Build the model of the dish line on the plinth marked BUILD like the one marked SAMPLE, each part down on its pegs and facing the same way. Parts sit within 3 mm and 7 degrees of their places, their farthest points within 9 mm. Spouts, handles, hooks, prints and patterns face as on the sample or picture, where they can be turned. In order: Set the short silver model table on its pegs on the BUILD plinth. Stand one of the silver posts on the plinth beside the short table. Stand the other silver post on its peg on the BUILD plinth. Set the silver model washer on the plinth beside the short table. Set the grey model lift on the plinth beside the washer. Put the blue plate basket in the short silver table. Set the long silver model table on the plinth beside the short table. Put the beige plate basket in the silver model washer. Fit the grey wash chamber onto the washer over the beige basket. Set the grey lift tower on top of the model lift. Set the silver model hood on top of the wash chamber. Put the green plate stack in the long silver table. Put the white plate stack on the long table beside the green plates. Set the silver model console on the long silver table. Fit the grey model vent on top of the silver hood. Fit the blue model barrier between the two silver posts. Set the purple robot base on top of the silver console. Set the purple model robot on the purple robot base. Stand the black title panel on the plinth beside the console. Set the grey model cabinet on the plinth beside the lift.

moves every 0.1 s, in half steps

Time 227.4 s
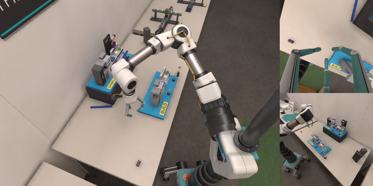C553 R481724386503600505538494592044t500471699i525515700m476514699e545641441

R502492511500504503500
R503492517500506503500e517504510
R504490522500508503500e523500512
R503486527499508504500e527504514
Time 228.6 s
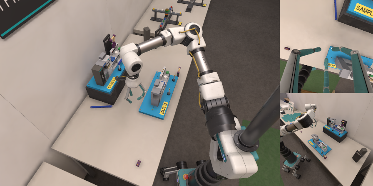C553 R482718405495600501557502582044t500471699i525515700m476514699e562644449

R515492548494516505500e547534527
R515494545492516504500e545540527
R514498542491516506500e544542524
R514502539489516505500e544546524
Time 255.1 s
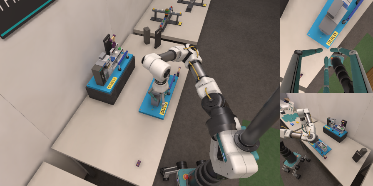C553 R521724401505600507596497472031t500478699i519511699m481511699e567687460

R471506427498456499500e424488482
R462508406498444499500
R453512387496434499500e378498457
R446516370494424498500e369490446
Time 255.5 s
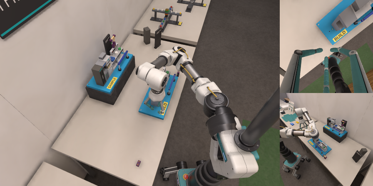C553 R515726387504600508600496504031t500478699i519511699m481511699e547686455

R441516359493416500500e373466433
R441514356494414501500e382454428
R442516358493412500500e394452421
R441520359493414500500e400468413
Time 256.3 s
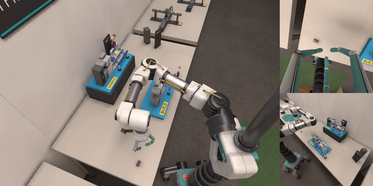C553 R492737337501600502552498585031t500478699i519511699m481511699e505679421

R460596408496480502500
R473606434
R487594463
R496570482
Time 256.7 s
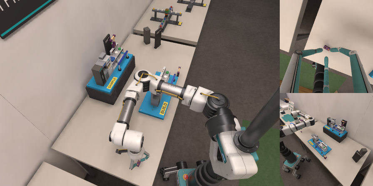C553 R486755323501600501544499590031t500478699i519511699m481511699e498688410

R500538493
hold
hold
hold
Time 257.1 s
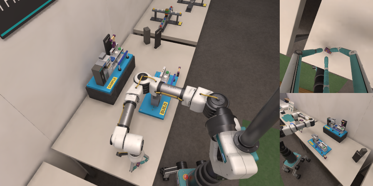C553 R485760323500600500545500590031t500478699i519511699m481511699e498691410

hold
hold
R504498498
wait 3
R503518500
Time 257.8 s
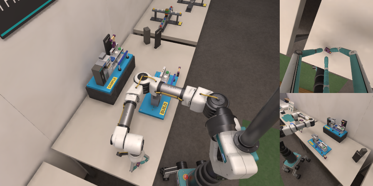C553 R486760323500600500545500590031t500478699i519511699m481511699e498691410

R504538501
R504548501
R503540500
R501526498
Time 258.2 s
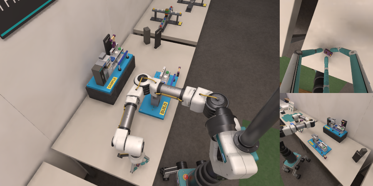C553 R486767323500600500545500590031t500478699i519511699m481511699e499695410

hold
hold
Rt500502500i499499500m502499500
Rt500508500i494496500m507496500
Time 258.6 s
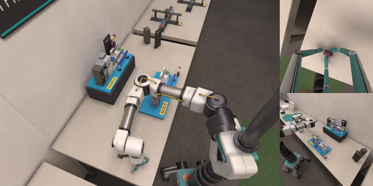C553 R486769323500600500545500590029t500480699i519511699m482510699e499696410

Rt500511500i491494500m510494500
Rt500505500i491495500m504498500
Ri501501500
Rt500505498i494497497m508496497
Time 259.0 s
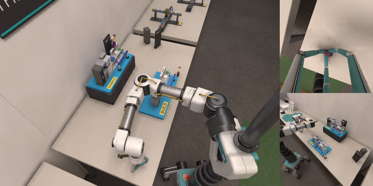C553 R486769323500600500545500590017t500486699i514508700m487507700e499696410

Rt500511496i487493494m515492494
Rt500513495i483491493m517490493
Rm517491493
hold
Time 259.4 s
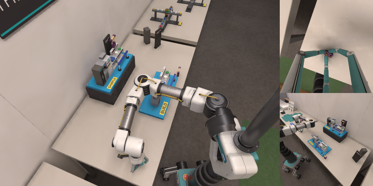C553 R486769323500600500545500590013t500490698i513507698m489506699e499696410

Ri483491494m518491493
hold
Rm518490492
Rt500511496i482490493m519490492
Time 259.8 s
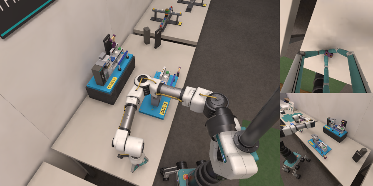C553 R486769323500600500545500590012t500489698i513507699m489506699e499696410

R503494500
R503476500
R504450501
R510412510e506454516
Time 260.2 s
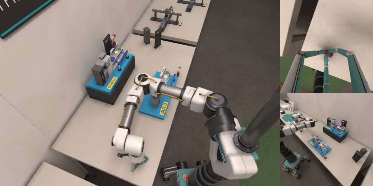C553 R486765323500600500545500590012t500489698i513507699m489506699e499694410

R518382523498502499500e513438529
R532366545498504499500i481491493
R547370568500508500500
R563388594500522500500
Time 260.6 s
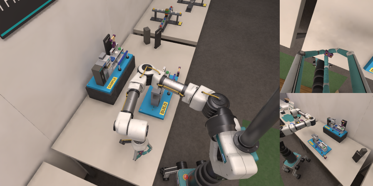C553 R492741332499600499548501588012t500490698i512507699m489506699e503683418

R574410612500540500500
R582438625501562498500
R584458627501578498500m520491492
R581474627501590498500e640494613
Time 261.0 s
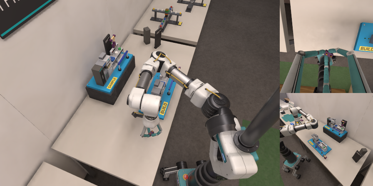C553 R506730355499600499578502563012t500490698i512507699m489506699e520678437

R578480625500594497500
R572482626500596497500
R568484625500596497500
R561484628500596497500
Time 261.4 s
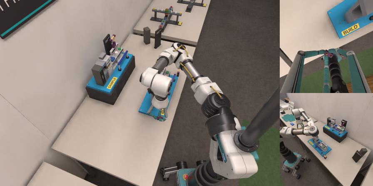C553 R518727378499600498600501508012t500490698i513507699m489506699e549679455

R556484628501596498500
R552482631501594498500
R548484633501594498500t500510497i480492492
R541484635498594499500
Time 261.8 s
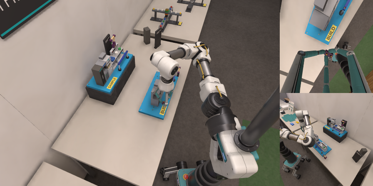C553 R527725402499600498587500451012t500490698i512507699m489506699e583684462

R537484637498596499500e662508483
R531482638500596497500e651480475
R529484639500596497500m521492491e637444463
R520482640500594497500e620412456
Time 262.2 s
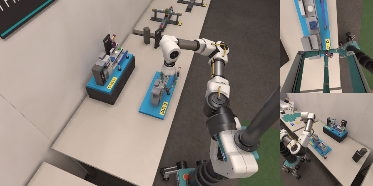C553 R533722428499600496544497410012t500490698i512507699m489506699e610681458

R515482641501594498500e597390451
R511482646501594498500e563398457
R508486651501590498500e533432472
R508496656500580500500e508468489
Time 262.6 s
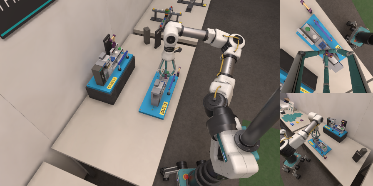C553 R534720454498600496488496401012t500490698i512507699m489506699e623664450

R507514658500564500500e492490501
R508540643501542498500e484504508
R506562618503524500500e479514512
R502568576
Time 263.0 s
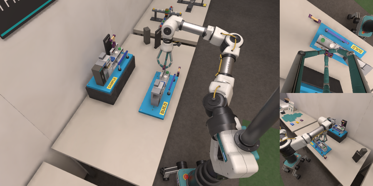C553 R536728479498600496463496407012t500490698i512507699m489506699e621664451

R500560537
R500536510
R501514498
hold
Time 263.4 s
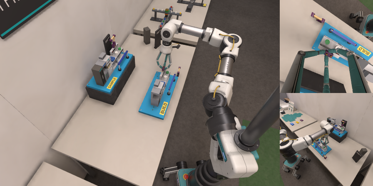C553 R535734483498600497462496407012t500490698i512507699m489506699e621665452

hold
hold
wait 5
R500500497497500500500
R498504499494500501500
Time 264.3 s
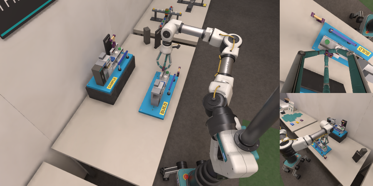C553 R535734482498600497463496407012t500490698i512507699m489506699e621665452

R498508499t500509497i479492492m522493491
R498510499
R501510498499498502500
R501512498
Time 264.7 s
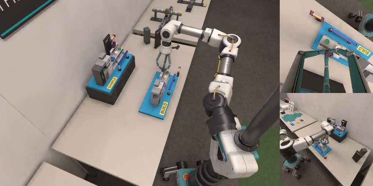C553 R535736482497600494463494407012t500490698i512507699m489507699e620666452

R501512498
R502514497
R501512496
hold
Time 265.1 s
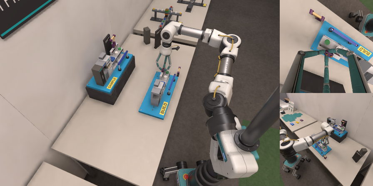C553 R535738483497600494464493407012t500490698i513507699m489507699e621666452

hold
R500500497t500507498i483494494m517494493
R500498497t500503499i494498498m507498498
Rt500499500i501500500m499500500
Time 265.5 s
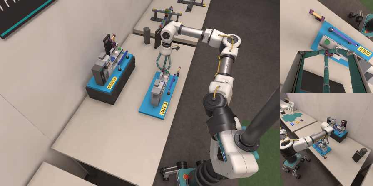C553 R535738483497600494464493407013t500489698i513507699m489507699e620666452

R502496497t500499500i501501500m499501500
R502486497t500498500i501501500m499501500
R502470497t500498500i501501500m499501500
R501452498t500495500i504503500m496503500e492500504
R501438498t500493501i504503500m495503500e489498505
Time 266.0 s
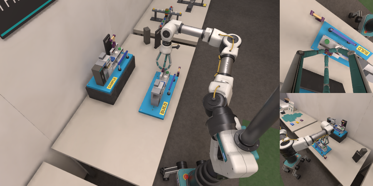C553 R535734482497600494463493407020t500485698i516509699m486508699e620665452

R500444497t500494501i502502500e489498505
R501456496e490496503
R502474497t500498500m499500500
hold
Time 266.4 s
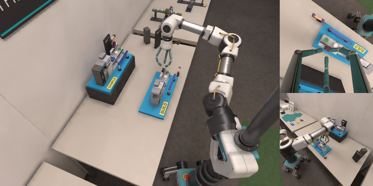C553 R535726482497600494464493407030t500479699i518511699m482511699e620665452

hold
hold
hold
B499497499
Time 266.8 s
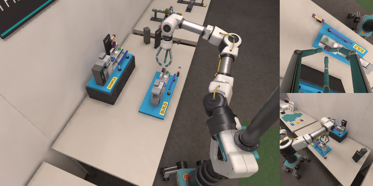C553 R535726482497600494463493407030t500478699i518511699m482511699e620664452

B498492498
B496485498
R500500503 B495479497
B493473495
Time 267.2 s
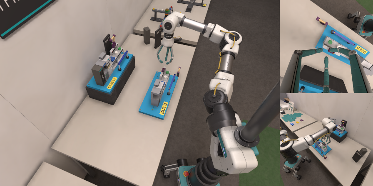C553 R538725490497600494463494407030t500478699i518511699m482511699e622665458

B491468494
B490463493
B489458492
B488454491
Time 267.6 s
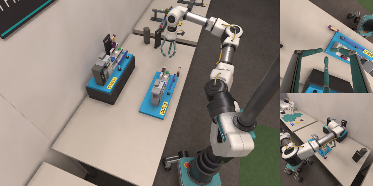C553 R546726508497600494461494408030t500478699i518511699m482511699e628665473

B486450491
B485447490
B485444490
B484441489
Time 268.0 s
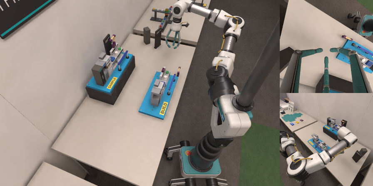C553 R558726533496600494458493410030t500478699i518511699m482511699e639665495

B483439488
B483437488
B483436488
B483436489
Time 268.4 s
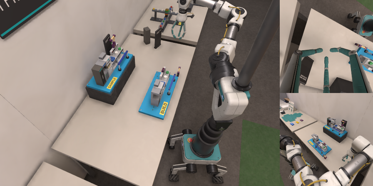C553 R571726559496600494455493411030t500478699i518511699m482511699e652665521

B483437489
B483438488
B483440488
B484442489
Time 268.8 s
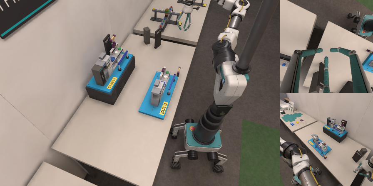C553 R588726590496600495452493413030t500478699i518511699m482511699e666664546

B485444490
R501496496 B486447490
B487451491
B488455492
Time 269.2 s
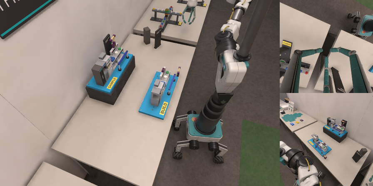C553 R600726611496600495449493414030t500478699i518511699m482511699e679664567

B489460493
B491465493
B492470494
B494476495
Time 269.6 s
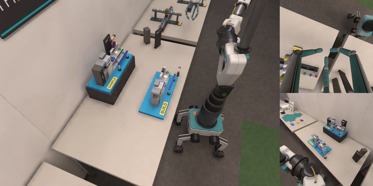C553 R611726628496600495447493415030t500478699i518511699m482511699e688664581

B495482497
B497487498
B498493499
hold
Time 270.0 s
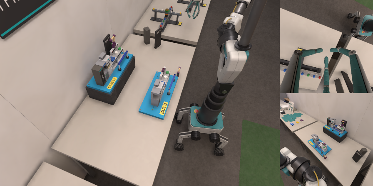C553 R613726632496600495447493416030t500478699i518511699m482511699e691664586

hold
hold
hold
hold
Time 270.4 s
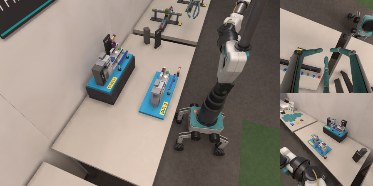C553 R613725631496600495447494415030t500478699i518511699m482511699e691664586

R496492485
R490484463500498500500t500496500i503502500m496502500
R476484424500490500500t500491500i508505500m492505500
R466492389500480500500t500487500i512507500m489507500e508504496
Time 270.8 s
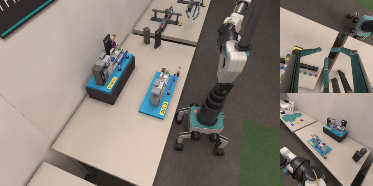C553 R611724624496600495450494414043t500471699i524514699m476514699e692663586

R456504365499460502500e504512501
R452512355500440503500e498518506
R453518353500422503500e488520513
R452520355500414503500e474524523
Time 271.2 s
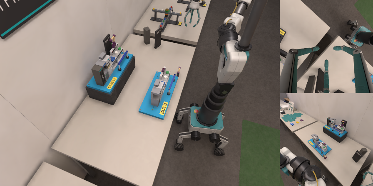C553 R602726598497600495486495401058t500464699i531518699m470518699e692666586

R453520356499410502500e461526531
R454522359499410502500e446528538
R454522359499410502500e432530543
R452520357500410503500e412534547
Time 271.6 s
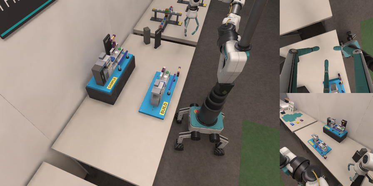C553 R594731573499600494541495409058t500464699i531518699m470518699e682671593

R453522356500410503500e392542551
R453522356500410503500
R455522357500410503500
R455520357502410504500
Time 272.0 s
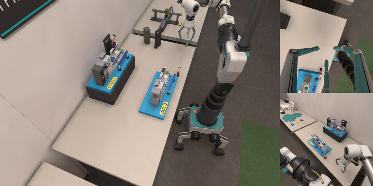C553 R585735548501600496583497445058t500464699i531518699m470518699e657680602

R455520357503410502500
R455522354503410502500
R452524350503414502500e272560457
R454528349502424504500e293524438
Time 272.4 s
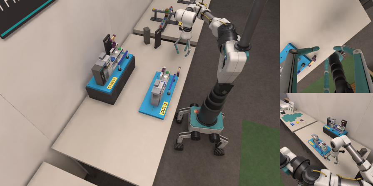C553 R576740522501600499600499497058t500464699i531518699m470518699e615694601

R457530354503442502500e318496428
R463534370502462501500e355482428
R473536404500480500500e406490445
R483532438499492502500
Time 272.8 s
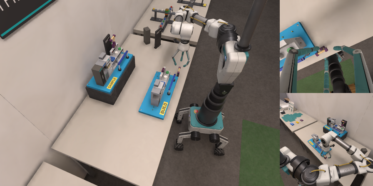C553 R569746501501600501598499520058t500464699i531518699m470518699e584692587

R495520469
R499508487
hold
R501498498
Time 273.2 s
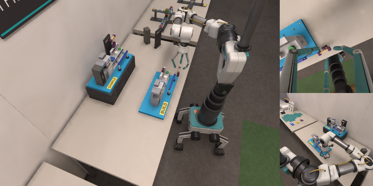C553 R569748499500600500598500520058t500464699i531518699m470518699e581693584

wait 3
R502498497
hold
hold
R502514494500498500500
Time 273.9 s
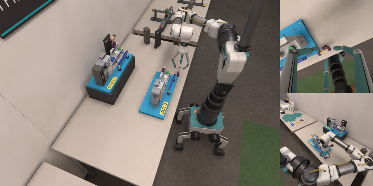C553 R569748499500600500598500520058t500464699i531518699m470518699e581693584

R503532492
R502556494
R501570496
R501576498
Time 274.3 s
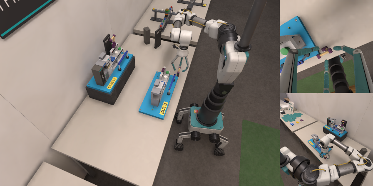C553 R569757498500600500598500521058t500464699i531518699m470518699e582698584

R502572497
R504558498
R502540497
R501520498
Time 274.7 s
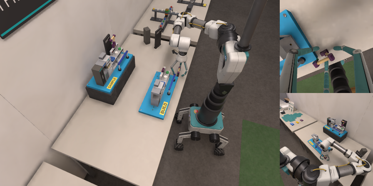C553 R569768498500600500598500521058t500464699i531518699m470518699e584704585

hold
hold
Rt500502500i498499500m502498500
Rt500508500i493496500m507496500
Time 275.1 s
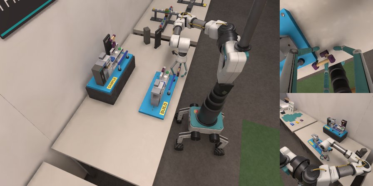C553 R569769498500600500598500521058t500465699i531518699m470518699e584704585

Rt500511500i490494500m510494500
Rt500511500i490494500m510494500
Rt500511500i490494500m510494500
Rt500511500i490494500m510494500
